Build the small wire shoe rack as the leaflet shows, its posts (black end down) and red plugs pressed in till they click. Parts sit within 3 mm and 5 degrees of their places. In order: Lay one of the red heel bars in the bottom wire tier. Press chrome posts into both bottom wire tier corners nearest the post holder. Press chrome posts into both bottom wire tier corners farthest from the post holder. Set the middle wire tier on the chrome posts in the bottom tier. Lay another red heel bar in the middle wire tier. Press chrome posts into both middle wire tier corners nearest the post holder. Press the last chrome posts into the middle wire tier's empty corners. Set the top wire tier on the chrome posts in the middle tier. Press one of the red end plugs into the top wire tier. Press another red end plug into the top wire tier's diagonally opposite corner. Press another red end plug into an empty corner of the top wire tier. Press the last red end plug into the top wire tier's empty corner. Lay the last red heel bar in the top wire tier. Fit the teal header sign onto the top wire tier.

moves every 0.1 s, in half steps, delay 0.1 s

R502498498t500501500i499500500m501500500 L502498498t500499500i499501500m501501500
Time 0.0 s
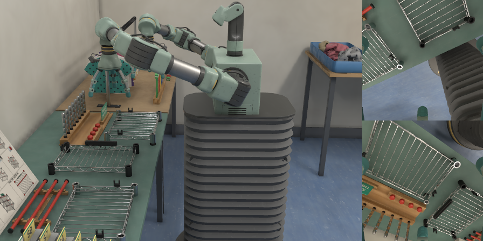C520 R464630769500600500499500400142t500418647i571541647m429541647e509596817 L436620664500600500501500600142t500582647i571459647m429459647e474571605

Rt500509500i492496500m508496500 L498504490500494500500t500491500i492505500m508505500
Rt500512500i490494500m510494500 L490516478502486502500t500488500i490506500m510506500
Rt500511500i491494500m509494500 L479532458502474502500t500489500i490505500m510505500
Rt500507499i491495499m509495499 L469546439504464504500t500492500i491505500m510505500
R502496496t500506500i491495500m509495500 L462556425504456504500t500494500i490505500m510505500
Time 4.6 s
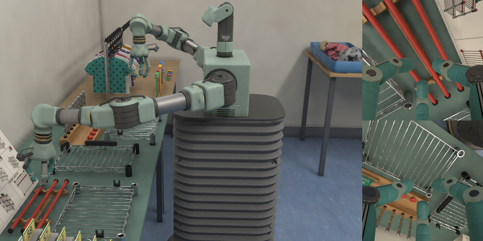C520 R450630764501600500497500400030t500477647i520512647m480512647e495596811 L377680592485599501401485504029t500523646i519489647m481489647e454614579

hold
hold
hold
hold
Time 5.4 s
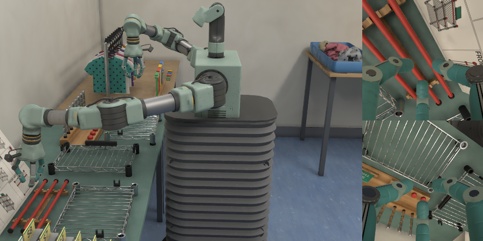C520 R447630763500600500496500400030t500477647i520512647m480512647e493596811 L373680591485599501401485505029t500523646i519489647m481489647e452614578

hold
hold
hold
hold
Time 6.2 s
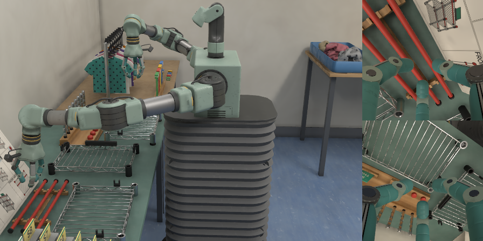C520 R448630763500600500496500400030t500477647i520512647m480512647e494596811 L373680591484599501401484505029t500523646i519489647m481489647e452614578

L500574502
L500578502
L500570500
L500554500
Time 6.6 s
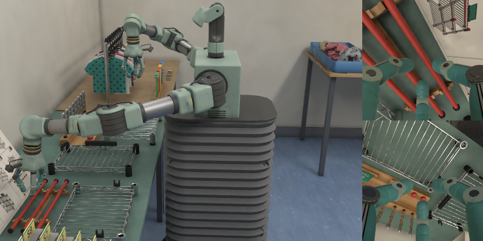C520 R448630764500600500496500400030t500477647i520512647m480512647e494596811 L373692591485599501401485504029t500523646i519489647m481489647e451622582

L500542500
L498534500
L498528502
L500518500
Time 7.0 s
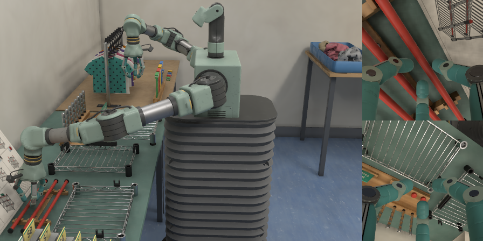C520 R448630763500600500496500400030t500477647i520512647m480512647e494596811 L372699591485599501401485504029t500523646i519489647m481489647e450626585

hold
hold
Lt500496500i496502500m504502500
L504498500t500489500i491505500m509505500
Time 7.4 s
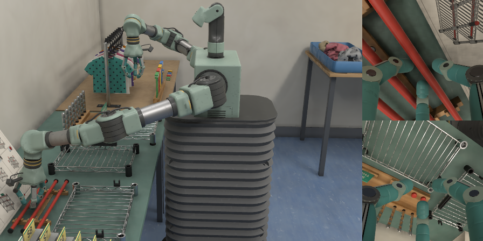C520 R448630764500600500496500400030t500477647i520512647m480512647e494596811 L372702591485599501401484505029t500523646i519489647m481489647e450627587

Lt500497499i495503498m505503498
Lt500498500i498502500m502502500
L504498500t500497499i498502499m502502499
Lt500492498i493505497m507505497
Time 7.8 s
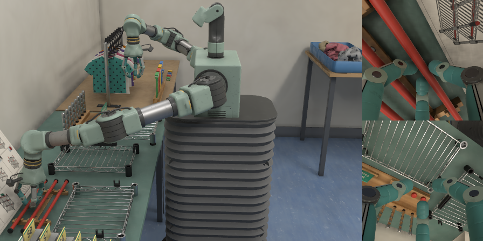C520 R448630764500600500496500400030t500477647i520512647m480512647e494596811 L372702591484599501401484504018t500518647i514492646m486492646e450627587

Lt500489495i488508493m512507493
Lt500488495i487508493m513508493
Lt500488494i491507495m508508495
Li495507497m504507497
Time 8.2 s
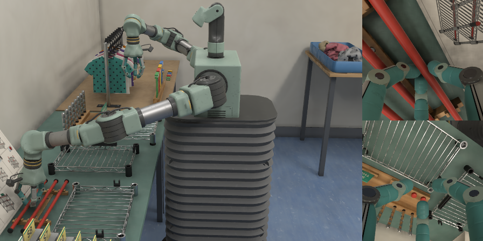C520 R448630764500600500496500400030t500477647i520512647m480512647e494596811 L372702591484599501401484504007t500516647i507493644m493493644e450627587

Li493507495m507507495
Lt500489495
hold
hold
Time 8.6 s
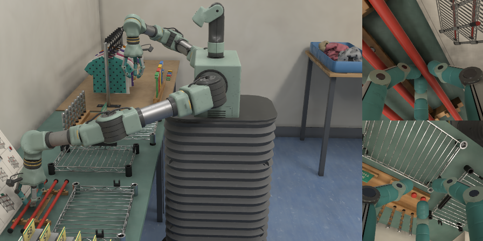C520 R448630764500600500496500400030t500477647i520512647m480512647e494596811 L372702591484599501401484505007t500516647i507493644m493493644e450627587

hold
hold
L506494500
L508492500
hold
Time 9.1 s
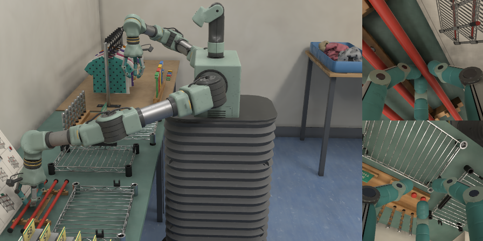C520 R448630764500600500496500400030t500477647i520512647m480512647e494596811 L372702591484599501401484505007t500516647i507493644m493493644e450627586

hold
hold
L504492500
L504474500
L506452504
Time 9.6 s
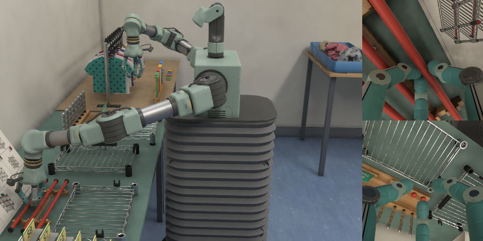C520 R448630764500600500496500400030t500477647i520512647m480512647e494596811 L372701591484599501401484505007t500516647i507493644m493493644e450627585

L516436522
L532434548500500498500
L551446580
L565464601500500496500
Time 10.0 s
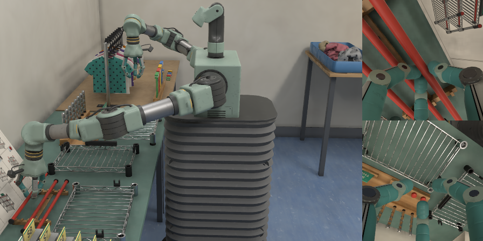C520 R448630763500600500496500400030t500477647i520512647m480512647e494596811 L375692595485599501401485504007t500516647i507493644m493493644e452620579

L575478617500500494500
L577484623500500494500
L577484625500498494500
L577486623500500494500
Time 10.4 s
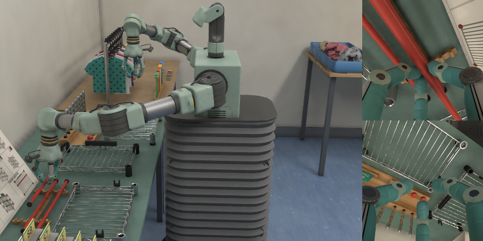C520 R448630764500600500496500400030t500477647i520512647m480512647e494596811 L386689614487599500401487504007t500516647i507493644m493493644e453618578

L577484623502500492500
L575484623
L575484623500500494500
L575484625500500494500
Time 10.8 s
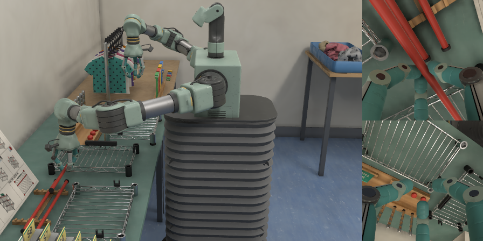C520 R448630764500600500496500400030t500477647i520512647m480512647e494596811 L397687632490600500401490504007t500516647i507493644m493493644e451617581

L577484623500500494500
L577484623500500494500
L577484623500500494500
L575484623500500494500
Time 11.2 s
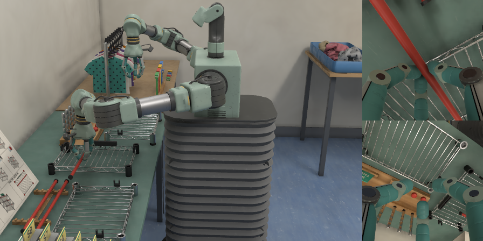C520 R448630764500600500496500400030t500477647i520512647m480512647e493596811 L409685653493600500400493504007t500516647i507493644m493493644e446617591

L575484623502500494500
L575484621502500494500
L575486617502500494500
L573486611500500494500
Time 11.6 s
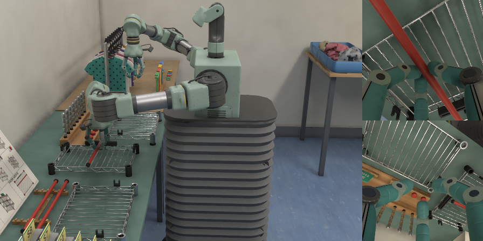C520 R448630764500600500496500400030t500477647i520512647m480512647e493596811 L422682676497600500400497504007t500516647i507493644m493493644e442617610

L561488593e495512586
L547490572500500496500
L526492542
hold
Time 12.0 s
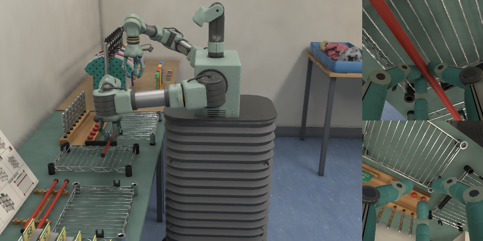C520 R448630764500600500496500400030t500477647i520512647m480512647e493596811 L432681691499600500400499504007t500516647i507493644m493493644e441618622

L504496504
hold
hold
hold
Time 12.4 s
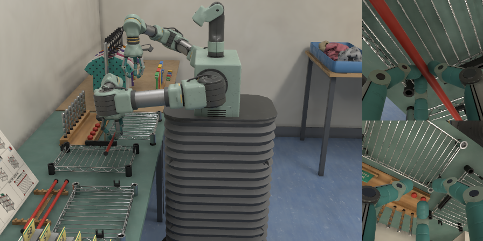C520 R448630764500600500496500400030t500477647i520512647m480512647e493596811 L432681692500600500400500504007t500516647i507493644m493493644e441618623

hold
hold
L500498496
hold
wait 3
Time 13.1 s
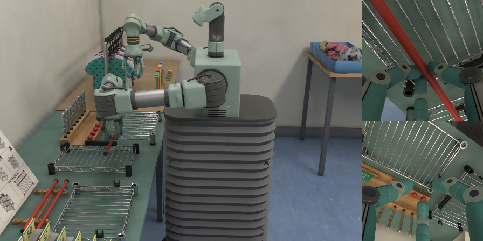C520 R448630764500600500496500400030t500477647i520512647m480512647e493596811 L432681692500600500400500504007t500516647i507493644m493493644e441618622

B500498500
B500491500
B500481500
B501471501
B501462501
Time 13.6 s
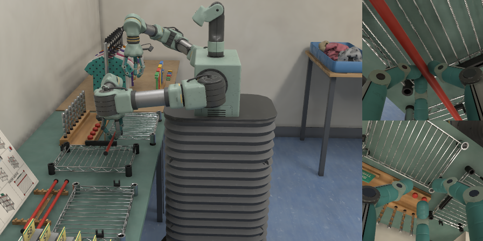C520 R448629767500600500496500400030t500477647i520512647m480512647e494596817 L432681696500600501400500504007t500516647i507493644m493493644e441618629

B501453500
B501446500
B502441501
B502437501
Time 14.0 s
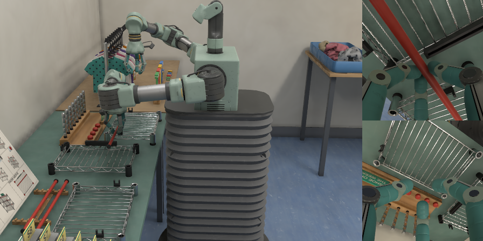C520 R448630785500600500496500400030t500477647i520512647m480512647e494596832 L433681713500600500400500504007t500516647i507493644m493493644e441618644

B501434501
B501434501
B501435501
B502438500
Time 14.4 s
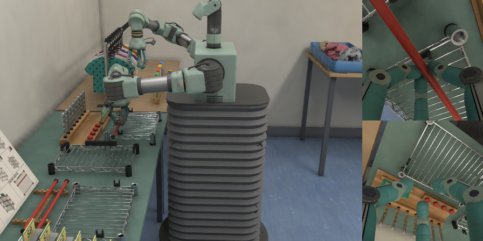C520 R448630815500600500496500400030t500477647i520512647m480512647e494596865 L433681743500600500400500504007t500516647i507493644m493493644e442618676

B501442500
B501447500
B501454501
B501463501
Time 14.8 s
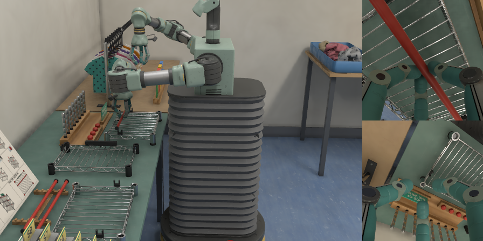C520 R449630838500600500496500400030t500477647i520512647m480512647e494596887 L433681766500600500400500504007t500516647i507493644m493493644e443618698

B501473500
B500483500
B500492500
hold
